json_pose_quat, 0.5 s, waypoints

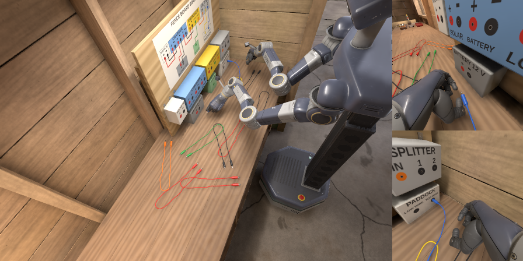R 556 -357 114, 42 13 -90, 29 -96 0, 11, tips 18 29 106, 18 65 108, 6 44 74, -10 40 66, -21 39 60. L 659 63 44, 50 -12 -86, -24 -97 0, 11, tips 17 -29 106, 17 -65 108, 6 -44 74, -10 -40 66, -21 -39 60. Base. Camera 201 833 1047, 37 -46 -81, -88 -44 -16
{"right": {"position": [0.556, -0.357, 0.114], "rotation": [0.033, -0.964, -0.144, -0.224], "gripper": 0.011, "thumb": [0.018, 0.029, 0.106], "index": [0.018, 0.065, 0.108], "middle": [0.006, 0.044, 0.074], "ring": [-0.010, 0.040, 0.066], "little": [-0.021, 0.039, 0.060]}, "left": {"position": [0.659, 0.063, 0.044], "rotation": [0.032, 0.956, -0.118, 0.265], "gripper": 0.011, "thumb": [0.017, -0.029, 0.106], "index": [0.017, -0.065, 0.108], "middle": [0.006, -0.044, 0.074], "ring": [-0.010, -0.040, 0.066], "little": [-0.021, -0.039, 0.060]}, "base": [0.000, 0.000, 0.000]}

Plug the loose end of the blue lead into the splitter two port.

{"right": {"thumb": [0.018, 0.028, 0.106], "index": [0.017, 0.066, 0.108], "little": [-0.021, 0.039, 0.059]}, "left": {"position": [0.693, 0.053, 0.021], "rotation": [0.029, 0.958, -0.110, 0.264], "gripper": 0.003, "thumb": [0.017, -0.034, 0.106], "index": [0.018, -0.058, 0.108], "middle": [0.006, -0.043, 0.074], "little": [-0.022, -0.039, 0.060]}}
